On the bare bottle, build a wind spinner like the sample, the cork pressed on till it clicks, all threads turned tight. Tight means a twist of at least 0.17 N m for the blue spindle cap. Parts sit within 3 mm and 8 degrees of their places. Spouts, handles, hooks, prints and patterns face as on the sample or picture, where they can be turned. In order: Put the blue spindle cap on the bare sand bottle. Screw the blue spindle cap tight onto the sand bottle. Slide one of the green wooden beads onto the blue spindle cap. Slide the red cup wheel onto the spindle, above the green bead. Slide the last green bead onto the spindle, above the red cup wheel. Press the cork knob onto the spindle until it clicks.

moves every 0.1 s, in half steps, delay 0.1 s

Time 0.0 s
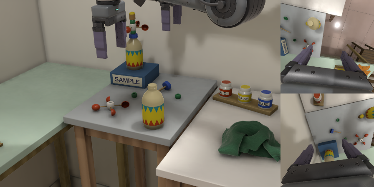C524 R526585583500600500456500410094e606538540 L479579494500600500456500410094e548537436

hold
B503504500
B510513500
B520524500
B529534500
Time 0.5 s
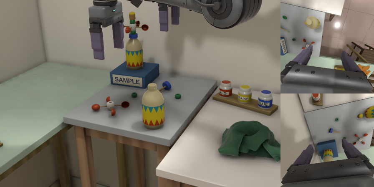C524 R523585582500600500456500410094e603538539 L475580492500600500456500410094e545537435

B534540500
B535542499
B533539499
B528533500
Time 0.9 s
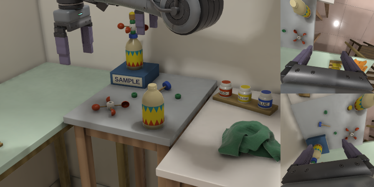C524 R501585572500600500456500410094e583538530 L453579483500600500455500410094e525537426

B520524500
B510512500
hold
hold
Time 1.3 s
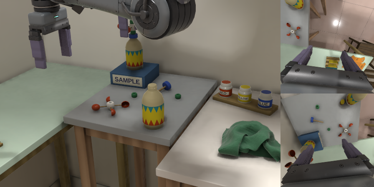C524 R490585568500600500456500410094e570538524 L442579478500600500455500410094e511537421

hold
hold
hold
hold
R504508502502496499500
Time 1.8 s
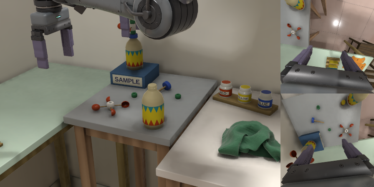C524 R491585568500600500456500410094e570538524 L444579479500600500455500410094e512537421

R510516502503488497500
R521530506505478493500
R529542506505472490500
R535548510506468489500
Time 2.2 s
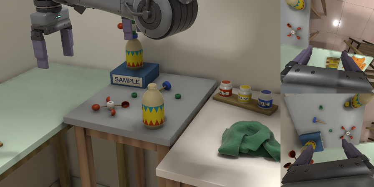C524 R494590569504600503467504406094e574539526 L443579479500600500455500410094e512537421

R536548511506464489460
R540546510505464488460
R540546510504464486460
R539546511504466486500
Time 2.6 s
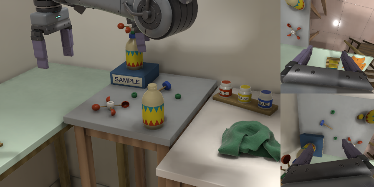C524 R502600571510599509490510401094e579539530 L443579479500600500455500410094e512537421

R539546511504466486464
R540548510503466485500
R538548510503466485500
R532550509501466486500
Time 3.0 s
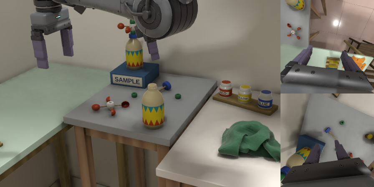C524 R510610573518597515518512402048e583538536 L443579479500600500455500410094e512537421

R529552509500466484500
R526554506498466483500
R521556506498466483500
R514556504498468483500
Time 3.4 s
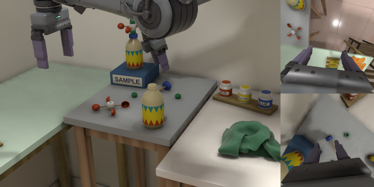C524 R517622575525594521545508411048e584536542 L443579479500600500455500410094e512537421

R510552502500472484500
R506538500498478489500
R501524502499486493500
R500512500
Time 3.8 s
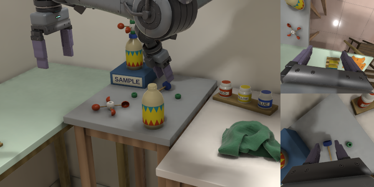C524 R520633576531591527563501423048e576534547 L443579479500600500455500410094e512537421

hold
hold
hold
hold
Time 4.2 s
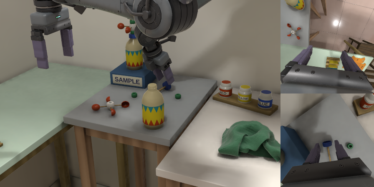C524 R520635576532591528565500424048e575534547 L443579479500600500455500410094e512537421

R500514500
R500528500
R498534501
R498532501500500500460
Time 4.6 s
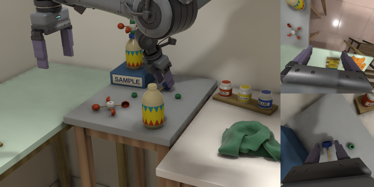C524 R520639576532591528565500424048e572533547 L443579479500600500455500410094e512537421

R500520500500500500460
R500510500500500500460
R500504500
R500500500500500500467
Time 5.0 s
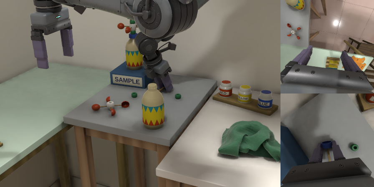C524 R520643576532591528565500424033e568533546 L443579479500600500455500410094e512537421

hold
hold
R500500500
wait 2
R500486500 L503500500500498500500
R499472498498500501500 L506502498500494500460
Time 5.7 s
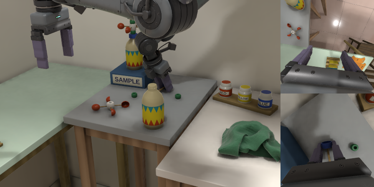C524 R520642576532591528565500424033e568533546 L443579479500600500456500410094e512537421

R499468496497502508500 L511504498500486500460
R499466490493502517500 L514506498500482500460
R497462479490504525500 L519508497500478500500
R494460468489504530500 L522508494500474500500
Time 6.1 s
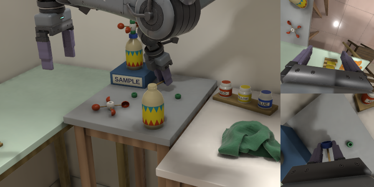C524 R519634574521595522563504423033e582535546 L447580478500600500468500405084e514537419

R490460461489506533500 L522506494500472500466
R489462457486506533500 L522508494500472500500
R489464454485506534500 L522508494500472500500
R489468454485506534500 L522506494500472500500
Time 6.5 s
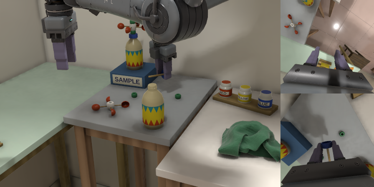C524 R517625564497599512558512419033e598536538 L451582477500600500489500401050e516538415

R489470454486506533500 L523508496500472500500
R488468452486506533500 L523508496500472500500
R488470452483504533500 L522506494500472500500
R488472452483504533500 L522508494500472500500
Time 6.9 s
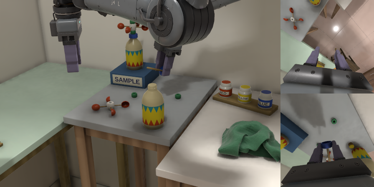C524 R515618555475597503552516416033e607536530 L456583476500600500509500400050e518539413

R487472451483506533500e533494450 L520508496500472500500
R488472450483506533500e531492450 L521508497500474500500
R488472450483504533500e527492455 L522508494500472500500
R488474450482504531500 L522508494500472500500
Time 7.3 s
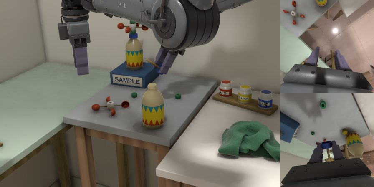C524 R512612544452587492544516412033e614534519 L461585475500600500530500405050e520539409

R487476448482504531500 L522506494500472500500
R487476448481504533500 L521506497500472500500
R488476447481502533500 L522508494500472500500
R487478448482502531500 L523508496500474500500
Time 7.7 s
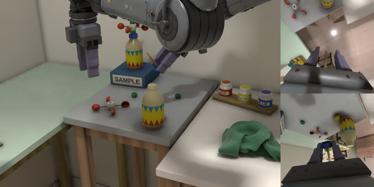C524 R510607532432571482538513408033e619532511 L465587474500600500550500413050e521540406

R487482448482504531500 L522508494500472500500
R487484445479502531500 L520506496500472500500
R487488442479502531500 L520506496500472500500
R487492445481502530500 L521508497502474499500
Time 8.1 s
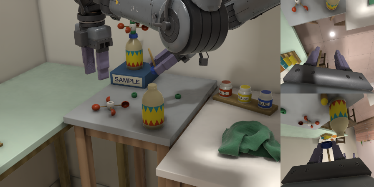C524 R507603520417550474534508406033e621531506 L470588473499600500567500426050e522540403

R488502447481500530500 L520508496500476497500
R488508452482500529500 L517506496499480498500
R490508467487500519500 L509502498498486501500
R494508478494500511500 L506502498500492500500
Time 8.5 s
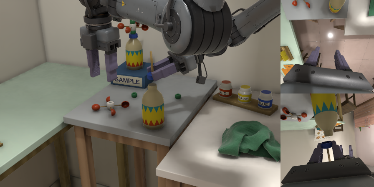C524 R504603509409528470532501405033e617533504 L474590473500600500579500439050e523540401

R499506490497500505500
hold
L500500500
hold
hold
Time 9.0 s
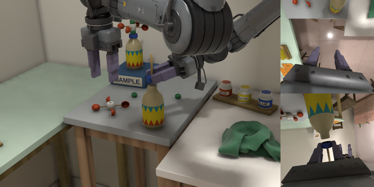C524 R504604507408524469532500405033e615534505 L475590473500600500580500440050e524540400

hold
R500506500
R500512500
R498516501
R500516500
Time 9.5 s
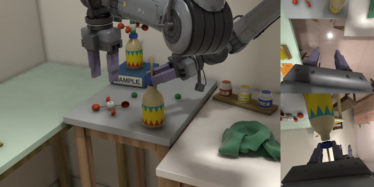C524 R504606507408524469532500405033e614534505 L475590473500600500580500440050e524540400

R500514500
R500514500500500500540
R498510501500500500540
R501506502500500500540
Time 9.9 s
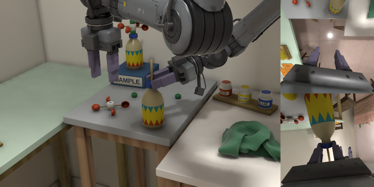C524 R504609507408524469532500405033e612535507 L475590473500600500580500440050e524540400

R502504499500500500540
R500502500500500500540
hold
R500500500
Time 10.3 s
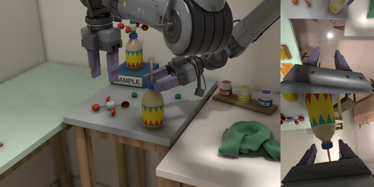C524 R504610507408524469532500405073e612535508 L475590473500600500580500440050e524540400

hold
hold
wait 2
R500500500500496497500e496500498 L509500511
R500502500502492493500 L521498524
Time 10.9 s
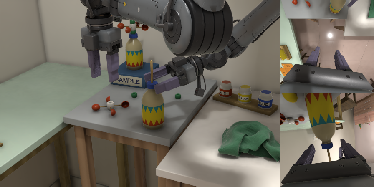C524 R504610507408524469532500405085e612535507 L475590473500600500580500440050e524540400

R500506500505486490500 L538492544
R497510497505480488500 L554488559
R499518498507476483500 L564484571500498500500
R499524496508474482500 L567484577
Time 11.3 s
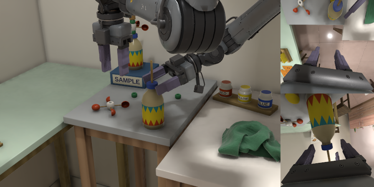C524 R504611507413531461541500409085e611536511 L483588482500600500580500440050e521539403

R500532497510474481500 L568486579
R502536499511474482500 L568492576
R502538499512474484500 L564508571
R502540499511478485460 L557524562
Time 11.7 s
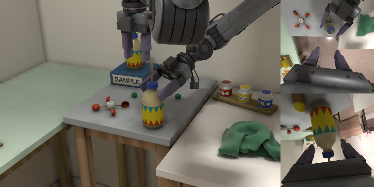C524 R504618506428545448558500419085e606537521 L498586499500600500581500441050e518539414

R502532499508484491460 L536546538
R502520499505490493460 L516564515
R502510499 L504580502
L500584500
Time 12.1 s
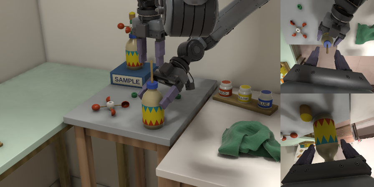C524 R504625506439554442569500427078e599538527 L506598508500600500581499441050e527538424

R501500502500500500460 L500566500
R500500500500500500490 L500540500501500502460
R500500500500500500490 L499520498501500502460
R500500500500500500490 L500508500500500500460
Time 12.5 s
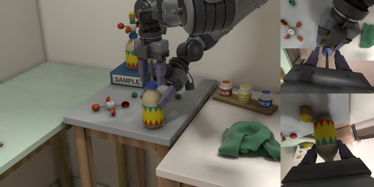C524 R504625506439554442569500427065e599538527 L506610508500600500581500441050e532537426

R500500500500500500490 L498502501500500500460
L500502500500500500467
hold
hold
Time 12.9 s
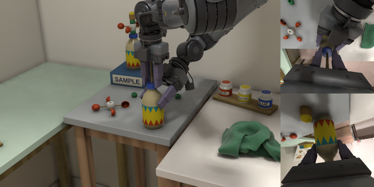C524 R504625506439554442569500427065e599538527 L506611508500600500581500441033e532537427

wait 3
L500502500500546500500
L500502500500592500500
L500502500500606500500
L500502500500608500500
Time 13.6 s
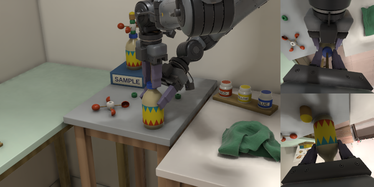C524 R504625506439555443569500427065e599538527 L506611508500600500548500412033e531538425

L500502500500608500500
L500502500500608500500
L500502500500608500500
L500502500500608500500
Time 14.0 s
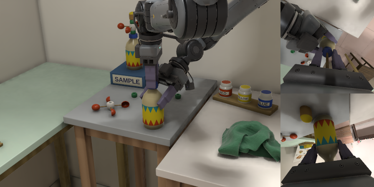C524 R504625506439555443569500427065e599538527 L506611508500600500469500405033e527538422

L500502500500608500500
L501502502500608500500
L501502502500608500500
L501502502500608500500e466494513
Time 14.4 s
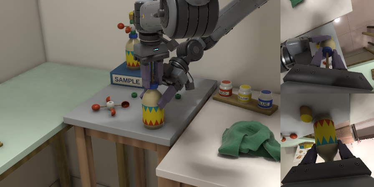C524 R504625506439555443569500427065e599538527 L506611508500600500409500458033e523538422

L501502502500608500500
L501502502502608499500
L501502502500608500500
L501502502500610500500
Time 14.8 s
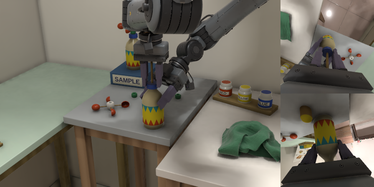C524 R504625506439555442569500427065e599538527 L506611508500600500407500537033e516537424

L501502502500610500500
L501502502502608499500
L501502502502608499500
L503502500500608500500
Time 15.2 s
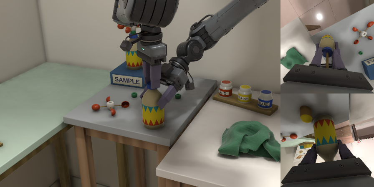C524 R504625506439555442569500427065e599538527 L506611508500600500474500597033e503532431

L503502500500608500500
L502502499500608500500
L502502499502606499500
L502502499500606500500
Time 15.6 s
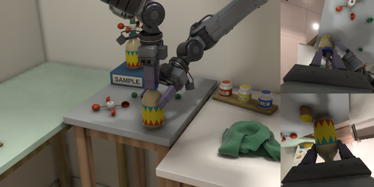C524 R504625506439555443569500427065e599538527 L506611508500600500544500590033e494527434

L503502500500606500500
L501502502500606500500
L502502499500606500500
L502502499500604500510e478474517
